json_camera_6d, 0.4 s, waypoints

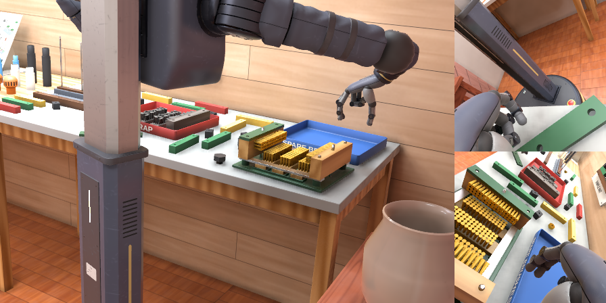R 367 -96 1602, -6 95 32, -82 -23 53, 70, tips 15 4 125, 24 89 126, 7 90 126, -10 41 66, -21 39 60. L -373 -73 1807, -6 94 32, -8 -33 94, 32, tips 16 -14 109, 16 -80 109, 6 -43 75, -10 -40 66, -21 -39 59. Base. Camera 561, 6 -94 -32
{"right": {"position": [0.367, -0.096, 1.602], "rotation": [-0.576, 0.232, -0.784, -0.816, -0.228, 0.532], "gripper": 0.070, "thumb": [0.015, 0.004, 0.125], "index": [0.024, 0.089, 0.126], "middle": [0.007, 0.090, 0.126], "ring": [-0.010, 0.041, 0.066], "little": [-0.021, 0.039, 0.060]}, "left": {"position": [-0.373, -0.073, 1.807], "rotation": [-0.995, -0.029, -0.100, -0.085, -0.326, 0.942], "gripper": 0.032, "thumb": [0.016, -0.014, 0.109], "index": [0.016, -0.080, 0.109], "middle": [0.006, -0.043, 0.075], "ring": [-0.010, -0.040, 0.066], "little": [-0.021, -0.039, 0.059]}, "base": [0.000, 0.000, 0.000]}

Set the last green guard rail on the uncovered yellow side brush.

{"right": {"position": [0.366, -0.095, 1.602], "rotation": [-0.576, 0.232, -0.784, -0.816, -0.228, 0.531], "gripper": 0.070, "thumb": [0.015, 0.004, 0.125], "index": [0.024, 0.090, 0.125], "middle": [0.007, 0.090, 0.126], "ring": [-0.010, 0.041, 0.065], "little": [-0.021, 0.039, 0.060]}, "left": {"position": [-0.376, -0.050, 1.817], "rotation": [-0.992, -0.021, -0.122, -0.108, -0.328, 0.938], "gripper": 0.032, "thumb": [0.016, -0.015, 0.109], "index": [0.016, -0.080, 0.110], "middle": [0.007, -0.044, 0.074], "ring": [-0.010, -0.040, 0.066], "little": [-0.022, -0.039, 0.059]}, "base": [0.000, 0.000, 0.000]}
